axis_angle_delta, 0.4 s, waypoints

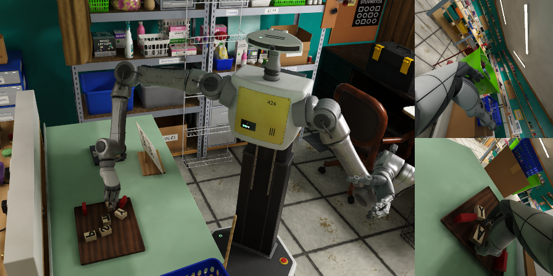R 500 -497 41, 21 -12 -97, 57 82 2, 33, tips 13 17 134, 16 85 136, 7 47 80, -11 43 71. L 485 437 468, 74 -67 12, -67 -70 24, 104, tips 9 10 133, 25 -112 135, 6 -113 135, -11 -113 131. Base. Camera 1507 389 1199, -77 -35 -53, -44 90 6

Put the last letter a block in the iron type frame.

right position: 0.0 0.0 -1.0; rotation: 0.38 0.92 0.04 0.1; thumb: 0.0 -0.1 0.0; index: 0.0 0.1 0.0; middle: 0.0 0.1 -0.1; ring: 0.0 0.0 0.0
left position: 0.0 0.0 0.0; rotation: -0.37 -0.92 0.11 0.1
base: 0.0 0.0 0.0
